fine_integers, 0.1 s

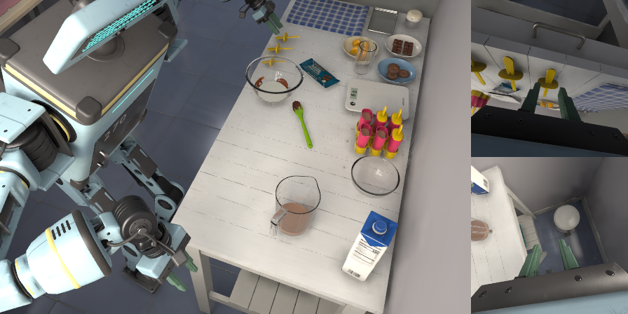R 471 -294 200, 43 1 -90, 1 -100 -1, 36. L 212 825 48, 67 9 -74, -12 99 1, 36. Base. Camera 724 -535 1057, -28 54 -79, 89 46 -1
47128,-29398,19984,-30546,-135,-6842,3588,21224,82502,4828,-1385,23988,674,3583,0,0,0

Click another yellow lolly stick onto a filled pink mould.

47123,-29406,19998,-30540,-130,-6847,3588,22611,82428,2228,-1386,23990,691,3583,2,13,0
